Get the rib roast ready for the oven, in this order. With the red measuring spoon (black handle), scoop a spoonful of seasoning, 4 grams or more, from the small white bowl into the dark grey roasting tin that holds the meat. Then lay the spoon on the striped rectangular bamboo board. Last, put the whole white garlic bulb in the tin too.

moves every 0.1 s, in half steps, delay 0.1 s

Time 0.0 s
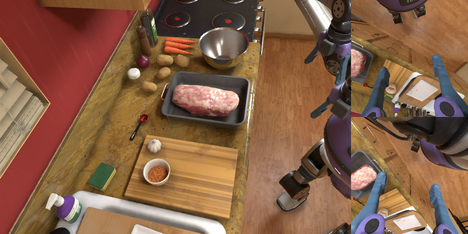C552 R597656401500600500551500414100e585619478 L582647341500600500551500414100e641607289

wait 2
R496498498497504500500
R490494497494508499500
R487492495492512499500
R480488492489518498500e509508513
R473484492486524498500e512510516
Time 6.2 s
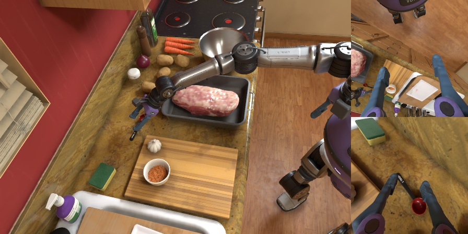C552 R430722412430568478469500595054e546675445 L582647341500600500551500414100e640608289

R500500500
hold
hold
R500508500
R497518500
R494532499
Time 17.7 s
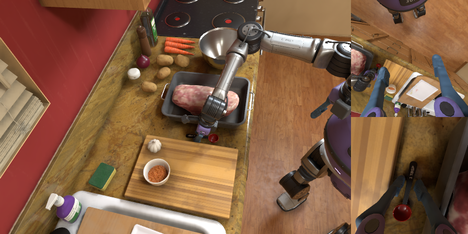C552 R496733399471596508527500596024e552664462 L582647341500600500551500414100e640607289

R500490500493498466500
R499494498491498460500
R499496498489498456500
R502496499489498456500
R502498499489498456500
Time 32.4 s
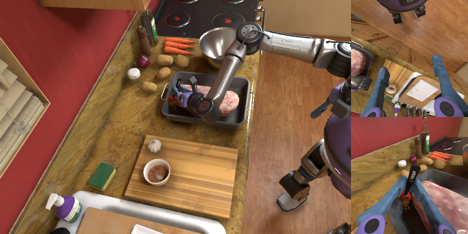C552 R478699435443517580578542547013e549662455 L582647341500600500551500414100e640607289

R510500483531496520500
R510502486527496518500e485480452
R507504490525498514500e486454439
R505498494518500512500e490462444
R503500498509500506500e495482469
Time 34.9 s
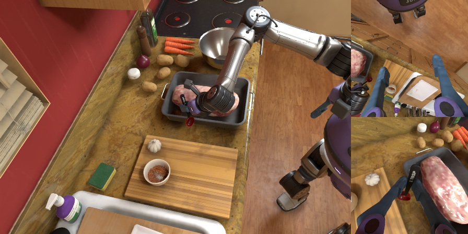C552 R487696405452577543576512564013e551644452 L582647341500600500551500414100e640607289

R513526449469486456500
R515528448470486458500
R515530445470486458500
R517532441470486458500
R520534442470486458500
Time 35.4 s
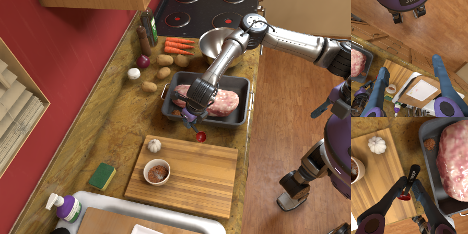C552 R491704390486598512570501572013e548649446 L582647341500600500551500414100e640607289

R522538441470488458500
R523542442470488458500
R522552445471488459500
R520562449473488462500
R518564460478490469500
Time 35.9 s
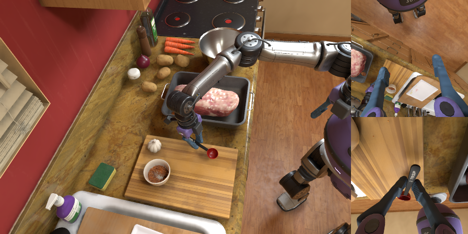C552 R497718374526596486559496580013e544661434 L582647341500600500551500414100e640607289

R514558471482494478500
R507540483489496488500
R504520495497498495517
hold
hold
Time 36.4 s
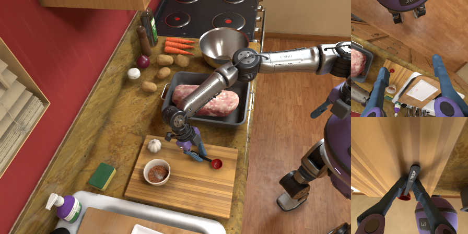C552 R499727370537590479556496583014e543668428 L582647341500600500551500414100e640607289

R498500501
hold
hold
R496476501501500502504
R488452504502500506523
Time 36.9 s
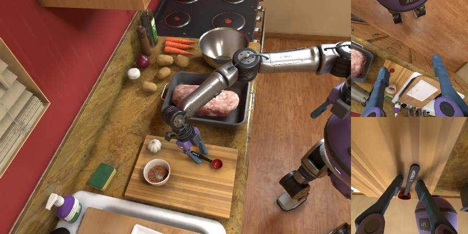C552 R498725370537591479556496583034e543667428 L582647341500600500551500414100e640607289

R464436511503500518500
R439434518505498528517
R417446525507498537500
R403466529508498543508
R394484531509496547500
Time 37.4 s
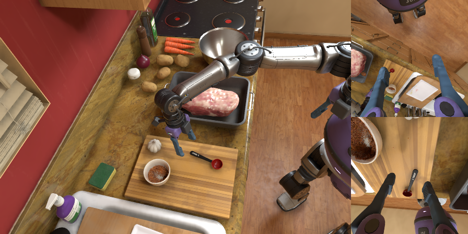C552 R480710376510598484554508584073e543658426 L582647341500600500551500414100e640607289

R388498533509496550505
R392502530510498549500
R404502527510498545500
R431500520506498533500
R458502513502498520500
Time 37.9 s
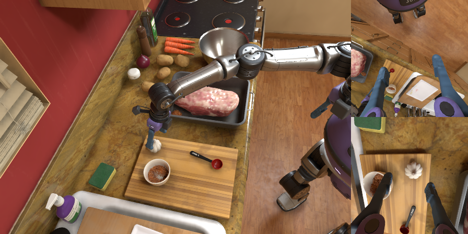C552 R454709384471595492546521586078e543659421 L582647341500600500551500414100e640607289

R479502505501500512500
R492502503501500504503
R498500501501500502503
R500500500500500500503
R500500497500500500500
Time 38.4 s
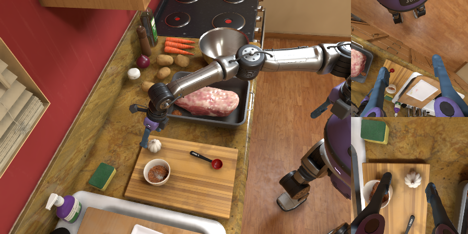C552 R452710385467594492545523586081e543659421 L582647341500600500551500414100e640607289

hold
R500502500
hold
hold
hold
R500510500
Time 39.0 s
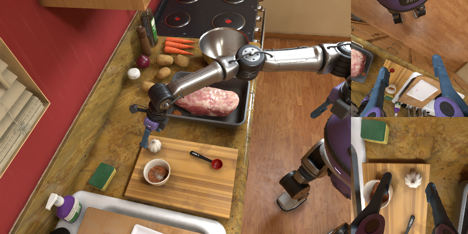C552 R452710385467594492545523586081e543659421 L582647341500600500551500414100e640607289

R500522500
R500538500
R500550500
R498552501
R498544501
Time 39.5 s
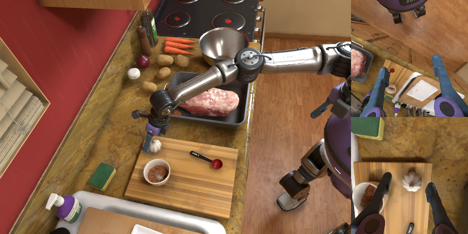C552 R452719385467594492545523586081e543663422 L582647341500600500551500414100e640607289

R500532500
R502518499
hold
hold
R500502500500500500463
hold
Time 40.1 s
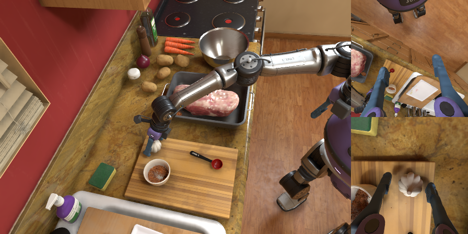C552 R452725385467594492545523587081e543667422 L582647341500600500551500414100e640607289

hold
hold
R497500500
hold
R500496500
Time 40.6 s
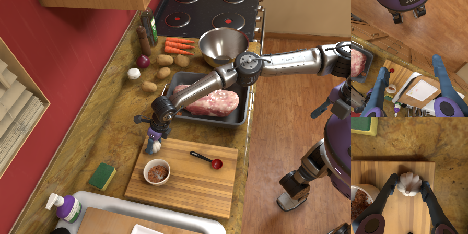C552 R452725385467594493545523586054e543667421 L582647341500600500551500414100e640607289

R500484500
R500466500
R500446500
R500434500
R500444500
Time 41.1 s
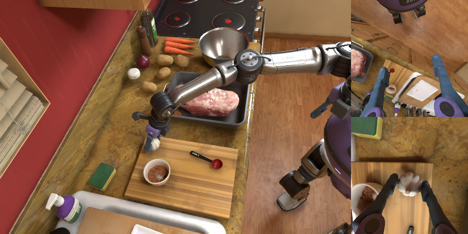C552 R452718385467594492545523586054e543663422 L582647341500600500551500414100e640607289

R502462499
R500482500
hold
hold
hold
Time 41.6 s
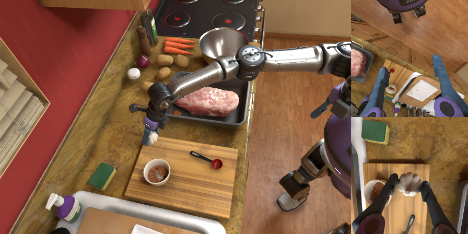C552 R452709385467594492545523587054e543659421 L582647341500600500551500414100e640607289

R509500520500510500500e499486533
R518498543500520500500
R530496574500530500500
R542494598499540498500
R546494607499544498500
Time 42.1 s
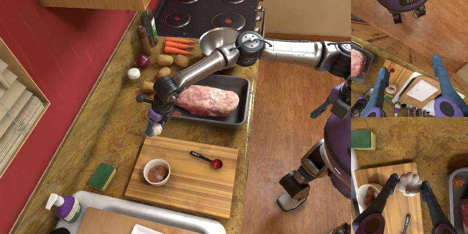C552 R458709400465594500563523574054e546654441 L582647341500600500551500414100e640607289

R547494609499546498500
R547494609502548499500
R547494611502548499500
R547494609500548497500
R547494609500548497500e539502566
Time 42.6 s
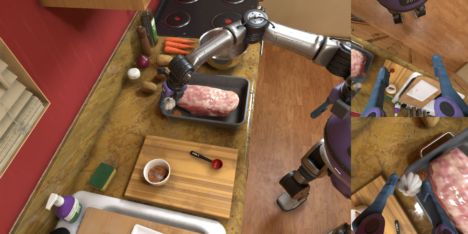C552 R470707427468594513587524543054e553653462 L582647341500600500551500414100e640608289

R546494610502546499500e543506565
R546494610502546499500e543514560
R547496609502548499500
R545498605502546499500
R538510588502538499500
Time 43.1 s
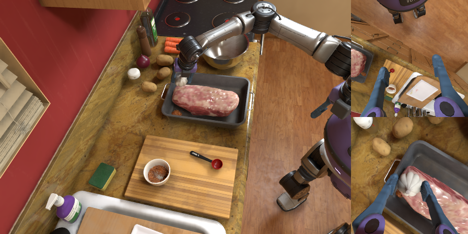C552 R484706459478594527597523497054e567658482 L582647341500600500551500414100e640607289

R531526568502530499500
R518546543502520499500
R508562521500510500500
R503572508
R501574502
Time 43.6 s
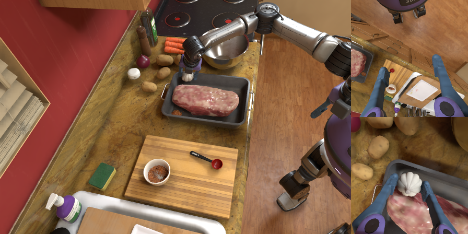C552 R489720470483594530596523482054e571663487 L582647341500600500551500414100e640607289

R500562500
R500546500
R500528500
R500514500500500500512
hold
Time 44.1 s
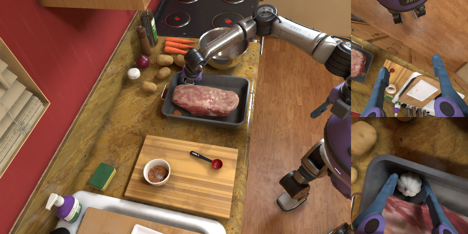C552 R489731470483594530596523482054e570664486 L582647341500600500551500414100e640607289

hold
hold
hold
hold
R498480501
R498456501
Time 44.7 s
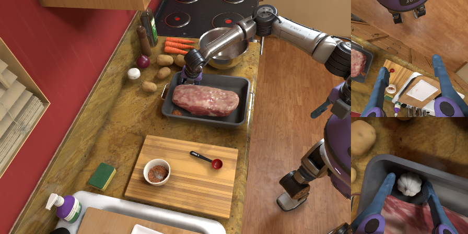C552 R489730470483594530596523482066e570664486 L582647341500600500551500414100e640607289

R500430500
R502410499500500500504
R508406497
R518412495500500500516
R536420489
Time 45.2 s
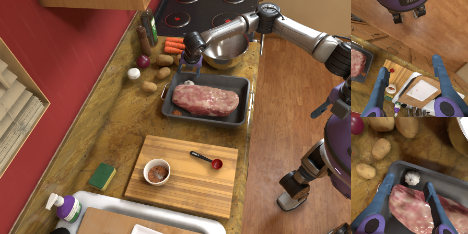C552 R491707469482594530595524482082e573663488 L582647341500600500551500414100e640607289

R552428483500500497514
R561436479
R564446479500500500505
R548462485
R530478491
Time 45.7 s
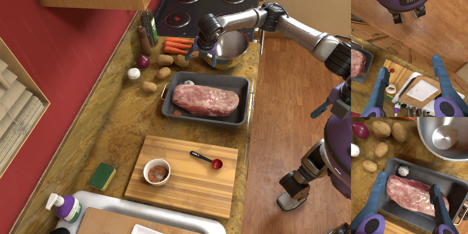C552 R506690465482594529595524482100e578665492 L582647341500600500551500414100e640607289

R514492495
hold
hold
hold
hold
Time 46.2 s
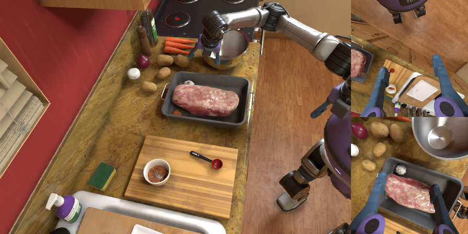C552 R508689464483594529596523482100e578665492 L582647341500600500551500414100e640607289

hold
hold
hold
hold
hold
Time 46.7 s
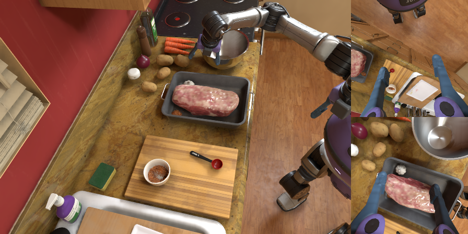C552 R508689464483594529596523482100e578665492 L582647341500600500551500414100e640607289

done
